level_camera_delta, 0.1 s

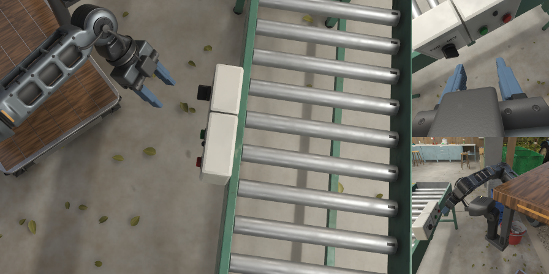R -37 982 389, 56 77 -30, -45 -2 -89, 50. Camera 2033, 6 96 28, 100 -6 0

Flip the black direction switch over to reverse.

R510524489489490486500
